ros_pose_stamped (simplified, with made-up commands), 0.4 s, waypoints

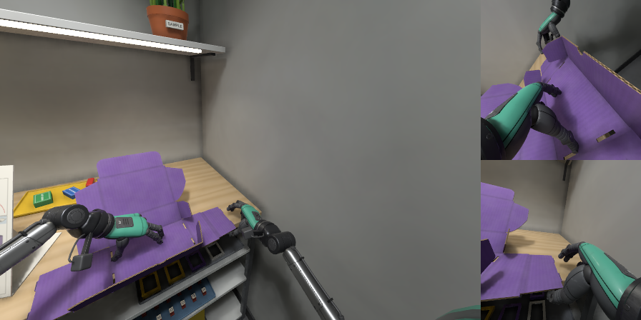R 609 -260 11, 59 40 -70, 81 -30 51, 73, tips 15 3 124, 24 90 125, 6 91 125, -10 40 66, -22 39 59. L 607 38 14, 22 0 -98, -15 99 -4, 96, tips 16 14 121, 23 -104 125, 7 -107 126, -10 -40 66, -21 -39 59. Base. Head -26 17. Camera 149 -41 491, 81 -42 -41, -43 -90 6
right_pose: {position: {x: 0.6087, y: -0.2603, z: 0.0115}, orientation: {x: 0.708, y: 0.591, z: 0.384, w: 0.040}}
right_gripper: {position: 0.0728}
right_thumb: {thumb_x: 0.0149, thumb_y: 0.0029, thumb_z: 0.1242}
right_index: {index_x: 0.0238, index_y: 0.0904, index_z: 0.1255}
right_middle: {middle_x: 0.0059, middle_y: 0.0911, middle_z: 0.1251}
right_ring: {ring_x: -0.0097, ring_y: 0.0400, ring_z: 0.0658}
right_little: {little_x: -0.0216, little_y: 0.0392, little_z: 0.0590}
left_pose: {position: {x: 0.6069, y: 0.0385, z: 0.0141}, orientation: {x: -0.078, y: 0.991, z: -0.009, w: 0.110}}
left_gripper: {position: 0.0960}
left_thumb: {thumb_x: 0.0160, thumb_y: 0.0144, thumb_z: 0.1210}
left_index: {index_x: 0.0234, index_y: -0.1037, index_z: 0.1246}
left_middle: {middle_x: 0.0068, middle_y: -0.1066, middle_z: 0.1257}
left_ring: {ring_x: -0.0101, ring_y: -0.0402, ring_z: 0.0659}
left_little: {little_x: -0.0211, little_y: -0.0387, little_z: 0.0594}
base: {forward: 0.0000, left: 0.0000, turn_left: 0.000}
head: {pan: -0.454, tilt: 0.299}

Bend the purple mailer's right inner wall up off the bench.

right_pose: {position: {x: 0.6175, y: -0.2597, z: 0.0363}, orientation: {x: 0.717, y: 0.594, z: 0.365, w: -0.001}}
right_gripper: {position: 0.0724}
right_thumb: {thumb_x: 0.0150, thumb_y: 0.0031, thumb_z: 0.1242}
right_index: {index_x: 0.0236, index_y: 0.0905, index_z: 0.1257}
right_middle: {middle_x: 0.0059, middle_y: 0.0912, middle_z: 0.1251}
right_ring: {ring_x: -0.0098, ring_y: 0.0400, ring_z: 0.0657}
right_little: {little_x: -0.0214, little_y: 0.0392, little_z: 0.0584}
left_pose: {position: {x: 0.6064, y: 0.0407, z: 0.0049}, orientation: {x: -0.079, y: 0.991, z: 0.001, w: 0.106}}
left_gripper: {position: 0.0909}
left_thumb: {thumb_x: 0.0179, thumb_y: 0.0161, thumb_z: 0.1204}
left_index: {index_x: 0.0230, index_y: -0.0912, index_z: 0.1277}
left_middle: {middle_x: 0.0066, middle_y: -0.1068, middle_z: 0.1248}
left_ring: {ring_x: -0.0102, ring_y: -0.0404, ring_z: 0.0661}
left_little: {little_x: -0.0207, little_y: -0.0387, little_z: 0.0594}
base: {forward: -0.0001, left: -0.0001, turn_left: 0.000}
